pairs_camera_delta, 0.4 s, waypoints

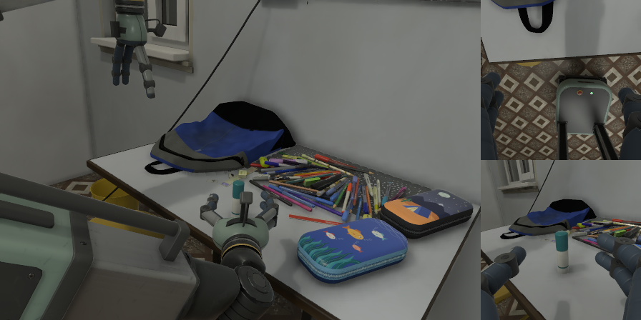R -2 78 658, -2 -38 92, 100 5 4, 79, tips 0 -49 145, 12 48 146, -12 47 147. L -238 -170 781, -6 92 39, 66 33 -68, 126, tips 0 75 145, 12 -74 147, -12 -74 147. Camera 430, 6 -92 -39

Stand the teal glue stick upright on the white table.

R: position x=+0 y=-2 z=-5 rotation rx=+0.1 ry=+0.0 rz=+0.0 grip=+1 thumb thumb_x=+0 thumb_y=-1 thumb_z=+0 index index_x=+0 index_y=+0 index_z=+0 middle middle_x=+0 middle_y=+0 middle_z=+0 | L: position x=+0 y=+0 z=+0
